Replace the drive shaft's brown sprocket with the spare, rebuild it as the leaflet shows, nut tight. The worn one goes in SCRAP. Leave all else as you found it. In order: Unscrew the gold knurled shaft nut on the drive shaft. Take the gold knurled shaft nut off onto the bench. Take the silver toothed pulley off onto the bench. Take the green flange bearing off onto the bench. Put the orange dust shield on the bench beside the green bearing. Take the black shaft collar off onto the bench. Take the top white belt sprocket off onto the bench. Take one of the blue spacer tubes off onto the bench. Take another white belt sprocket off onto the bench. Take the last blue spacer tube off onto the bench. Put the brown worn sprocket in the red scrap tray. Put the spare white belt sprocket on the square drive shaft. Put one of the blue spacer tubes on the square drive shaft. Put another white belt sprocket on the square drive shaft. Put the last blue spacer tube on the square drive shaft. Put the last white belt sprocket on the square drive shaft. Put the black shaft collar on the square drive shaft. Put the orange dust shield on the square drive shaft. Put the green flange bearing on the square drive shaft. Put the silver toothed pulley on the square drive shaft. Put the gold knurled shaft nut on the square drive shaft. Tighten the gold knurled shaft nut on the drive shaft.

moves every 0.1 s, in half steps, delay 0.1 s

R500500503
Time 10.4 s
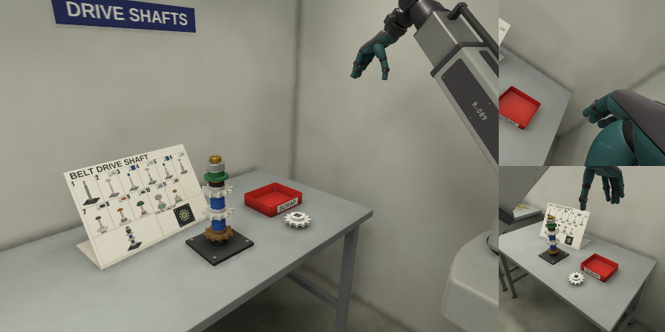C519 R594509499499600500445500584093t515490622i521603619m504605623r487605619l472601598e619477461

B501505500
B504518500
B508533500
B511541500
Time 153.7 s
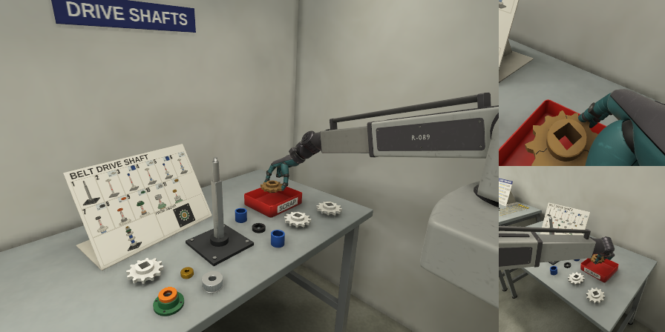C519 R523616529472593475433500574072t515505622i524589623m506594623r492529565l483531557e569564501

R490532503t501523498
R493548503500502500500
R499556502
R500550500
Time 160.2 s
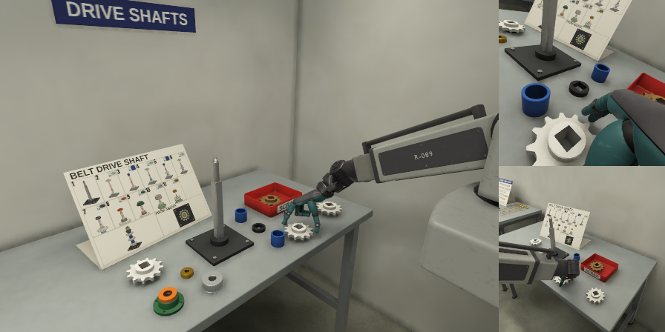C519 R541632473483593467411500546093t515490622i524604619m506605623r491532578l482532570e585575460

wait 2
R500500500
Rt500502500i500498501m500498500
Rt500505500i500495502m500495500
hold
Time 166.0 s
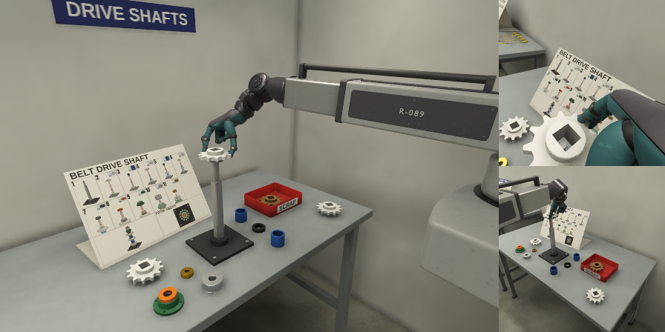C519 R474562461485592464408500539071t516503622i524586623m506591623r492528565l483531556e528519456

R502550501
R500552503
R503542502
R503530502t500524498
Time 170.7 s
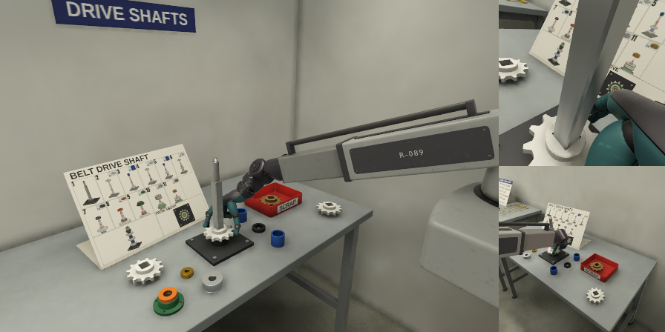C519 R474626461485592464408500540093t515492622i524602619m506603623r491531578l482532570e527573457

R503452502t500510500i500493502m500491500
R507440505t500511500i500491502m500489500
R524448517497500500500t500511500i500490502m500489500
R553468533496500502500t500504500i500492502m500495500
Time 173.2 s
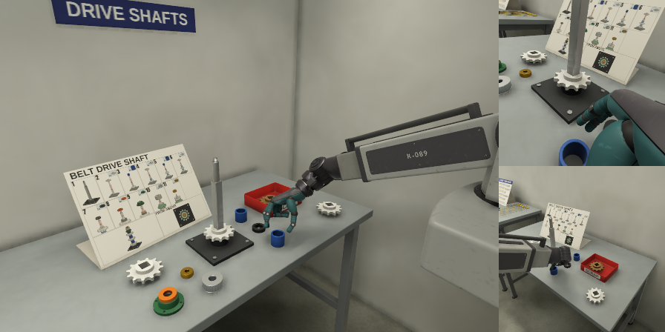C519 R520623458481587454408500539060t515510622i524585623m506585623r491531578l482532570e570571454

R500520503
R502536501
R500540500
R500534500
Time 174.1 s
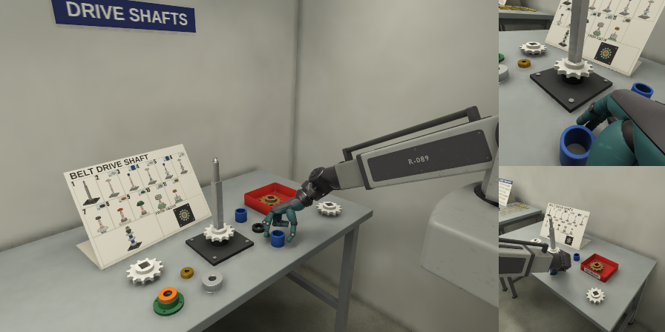C519 R521631458481587454408500539060t515510622i524585623m506585623r491531578l482532570e570578455

Rt500505500i500497500m500495500
Rt500505500i500497500m500495500
Ri500497500m500495500
Ri500497500m500495500
Rt500501500i500497500m500495500
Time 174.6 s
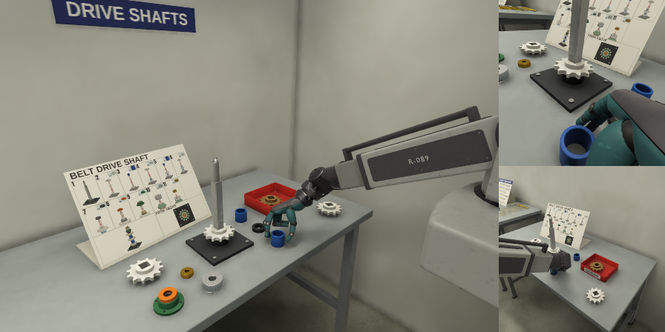C519 R521631458481587454408500539049t515515622i524581623m506579623r491531578l482532570e570578455

Rt500502500i500497500m500495500
Rt500502500i500497500m500495500
Rt500503500i500496500m500495500
Rt500503500i500495500m500499500
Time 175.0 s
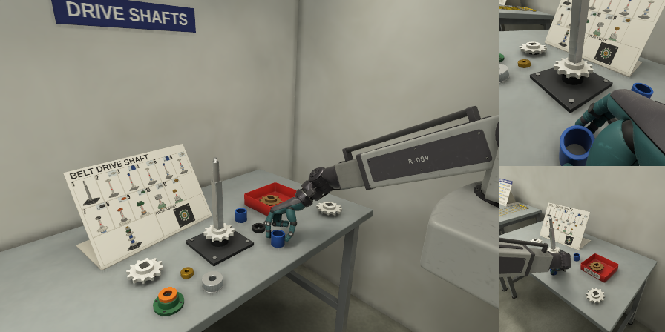C519 R521631458481587454408500539044t515517622i524578623m506574623r491531578l482532570e570578455

Rt500499500i500494500
Ri500493500
Rt500501500i500497500m500498500
Rt500512497i500496499m500494498r500500498l500500499
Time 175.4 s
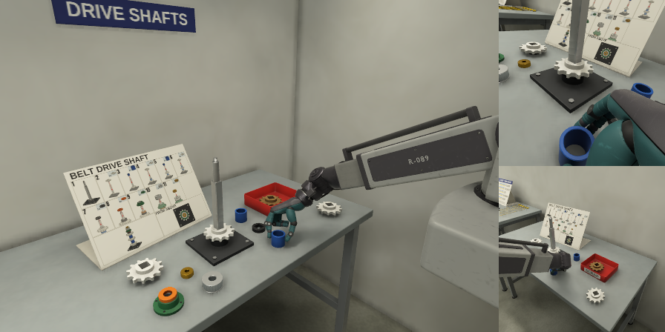C519 R521631458481587454408500539042t515515622i524571623m506573623r491531578l482532570e570578455

Rt501521495i499494498m500491497r500499496l501499497
Rt502524494i499491498m500490497l502499496
R500488500t502521495i499490499r500499496l502500496
R499468502i499490499m500489497r500499496l502500496
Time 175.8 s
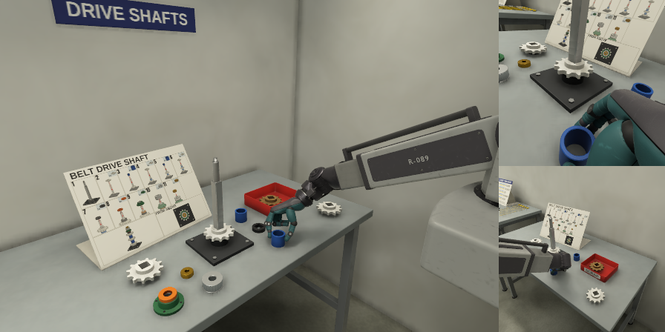C519 R521631458481587454408500539038t515519622i524571623m506572623r491530576l482531567e570578455

R499438502r500499496l501499496
R496410502t502521495r500499496l501499496
R489390502r500499496l501499496
R479380502t502523494i498489498m499488496r500499496
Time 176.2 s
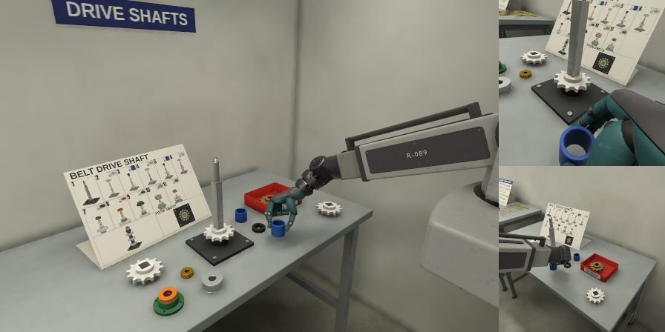C519 R520619458481587455408500539038t515518622i524571623m506571623r492529572l484530562e570568454

R469378502t503524494r500499496l500500498
R462380502r500499496l500500498
R453384501r500500496
R443388501
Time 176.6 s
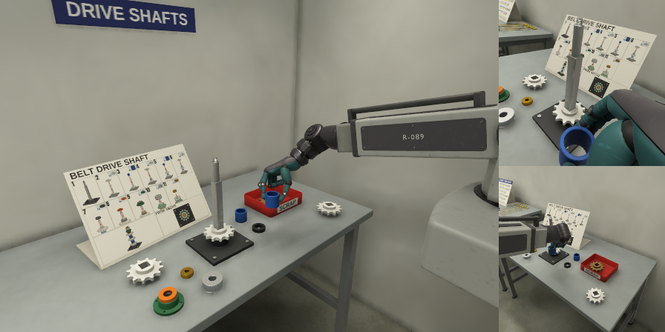C519 R514593458481587455408500539038t516518622i523571623m506571623r492528568l483530558e565547453

R434392503t502524493r500500497l500501499
R427396502
R418404501
R410410502498502503500
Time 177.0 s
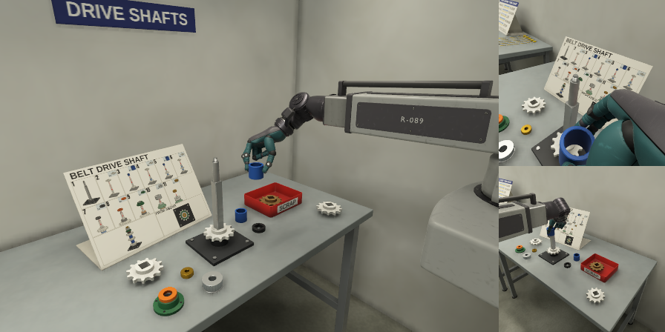C519 R501570457481587455408501539037t516518622i523571623m506571623r492528565l483531556e554528454

R406424502r500501498
R407442500
R421468500
R447500502
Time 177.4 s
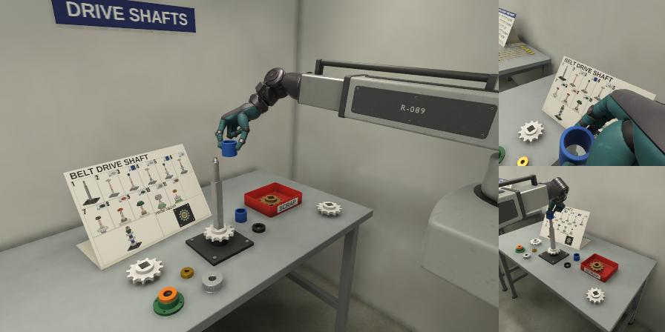C519 R481554457481587454408500539037t516519622i523571623m506571623r492528564l483531556e536515456

R473514503
R490510503
R499502502t501524493
hold
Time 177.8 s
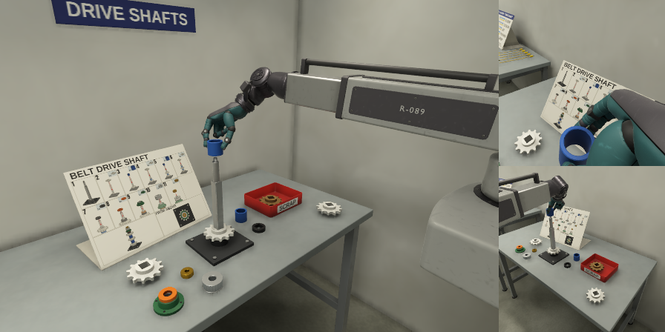C519 R473554457480586454408500540037t516519622i523571623m506571623r492529564l483531556e529515457

hold
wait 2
R502498504
R504498505
hold
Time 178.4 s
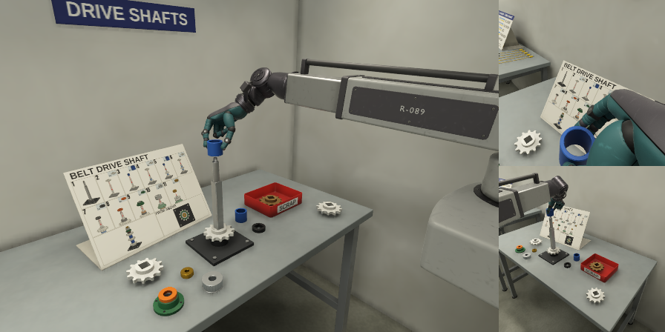C519 R473554457480586454408500540037t515519622i523571623m506571623r492529564l483531556e529515457

hold
hold
R500512500
R499524502501500498500
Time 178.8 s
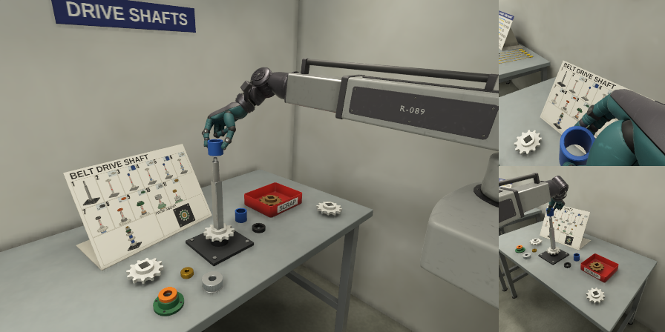C519 R473554457480586454408500540037t515519622i523571623m506571623r492529564l483531556e529515457

R499530502
R500532503500500500500
R503538502
R503544502
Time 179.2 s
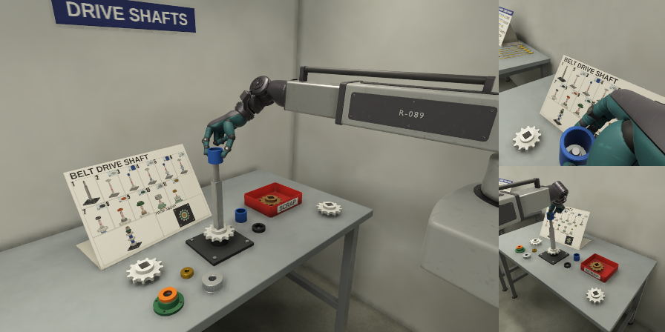C519 R473561457480587454408500540037t515519622i523571623m506571623r492529564l483531556e529520456

R502552501
R500552503
R500542503
R500530503
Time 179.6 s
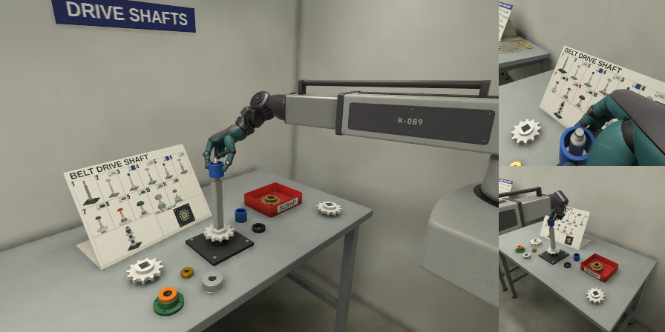C519 R473572457480587454408500540037t515519622i523571623m506571623r492529564l483531556e529529456

R502524501
R502520501
hold
R503504502
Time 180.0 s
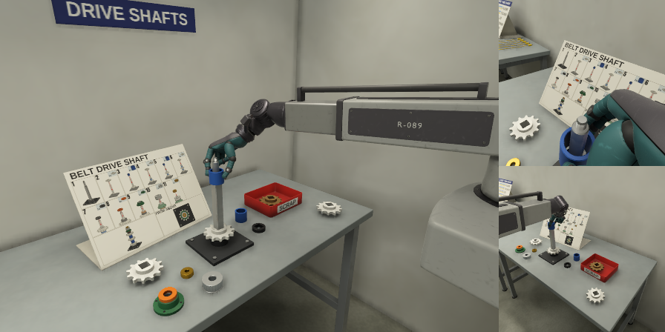C519 R473577457480587454408500540037t515519622i523571623m506571623r492529564l483531556e529534456

hold
hold
R500514503
R500532503
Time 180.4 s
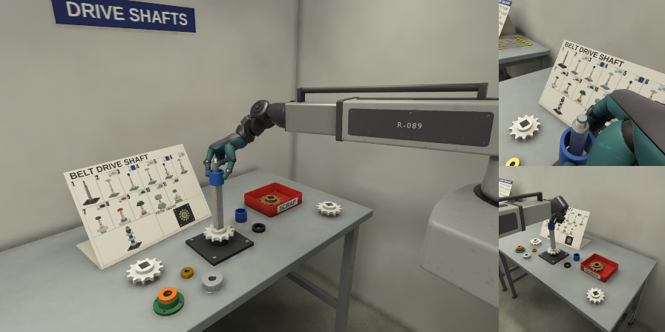C519 R473577457480587454408500540037t515519622i523571623m506571623r492529564l483531556e529534456

R502554501
R502570501
R502582501t501523494i499488498
R503584502
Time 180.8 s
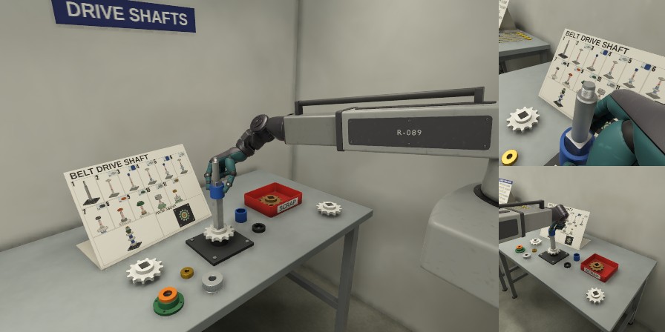C519 R473590457480587454408500540037t515519622i523571623m506571623r492529564l483531556e529543457

R503584502
R503580502
R502568501
R502552501
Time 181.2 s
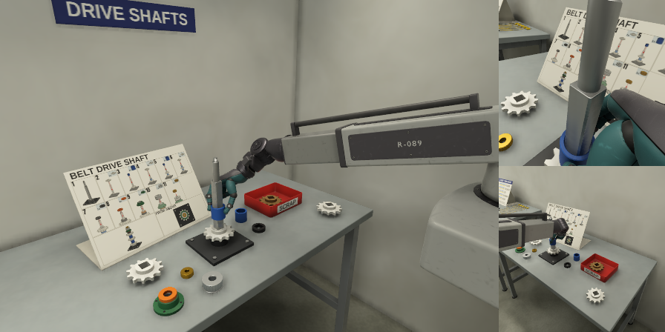C519 R473608457480586454408500540037t515519622i524571623m506571623r492529564l483531556e529559457

R503536502
R503526502
R502514501
hold
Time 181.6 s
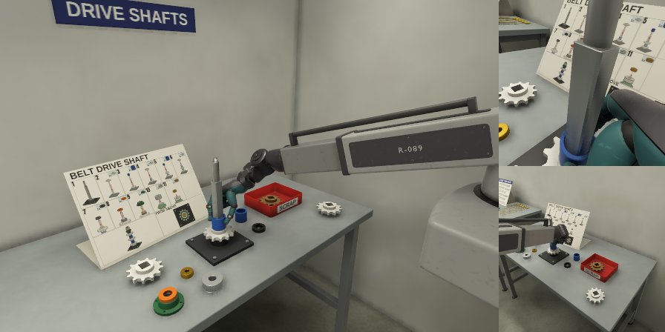C519 R473615457480587454408500540037t515519622i524571623m506571623r492529564l483531556e528566457

hold
Rt500512498i499494499m500494498
Rt500499500i500499500m500499500r500500499
Ri500501500m500501500r500500499
Rr499500500
R502500501t500499500i500501500m500501500r499500500
Rm500501500r500500499
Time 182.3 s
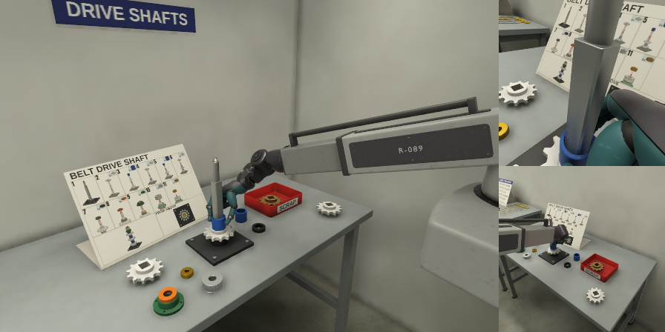C519 R473616457480587454408500540041t515517622i524573623m506573623r492529564l483531556e528567457

Rt500495500i500505500m500505500r501500500l500500501
Rt500493500i499511500m500510500r500500503l500500502
Rt500492500i500512500m500511500r499502510l500500507
Rt499496500i500507500m500507500l500501511
Rt499499500l499501507
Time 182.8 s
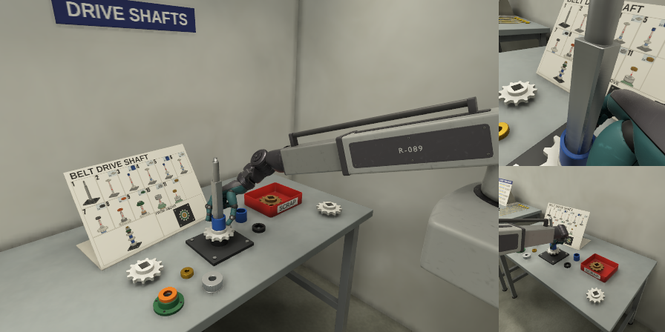C519 R473616457480587454408500540057t516510622i523583623m506582623r492529568l483531559e528567457

Rr500501503l499501505
Rt500501500r500501503
Rl500501505
hold
Rr500500501
hold
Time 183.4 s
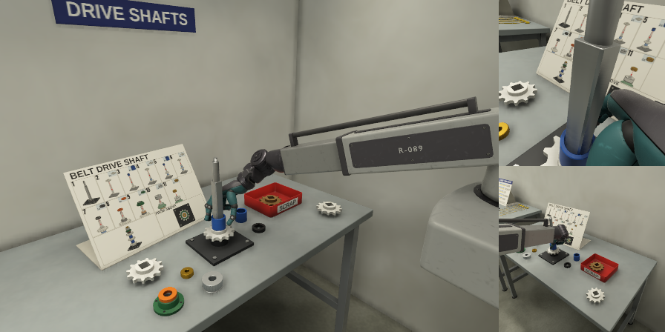C519 R473616457480587454408500540060t515510622i524585623m506585623r491532578l482532570e528567457

R500488503t500495500i500504499m500505500
R500468503t500492500i500508499m500508500
R503448502t500489500i500510498m500511500
R505436503t500489500i500511498m500511500
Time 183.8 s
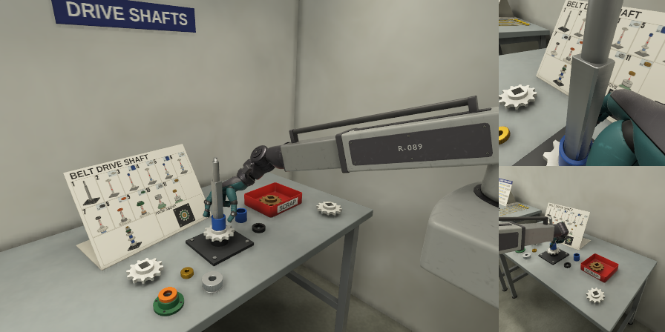C519 R473611457480587454408500540071t515504622i524591623m506591623r491531578l482532570e528564457

R522446513500502500500t500488500i500510497m500512500
R552470527500506500500t500491500i500508498m500509500
R578492543501510498500
R599504553504514498500
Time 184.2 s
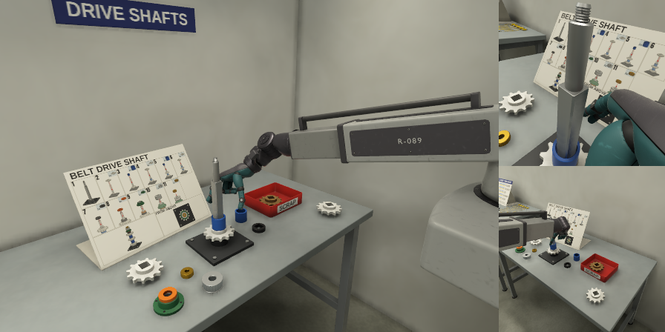C519 R481602461479587455410500543093t515491622i524602620m506604623r491531578l482532570e534555458

R610510559504516498500
R614514561504516498500
R611516562502514497500
R612518560503514495500
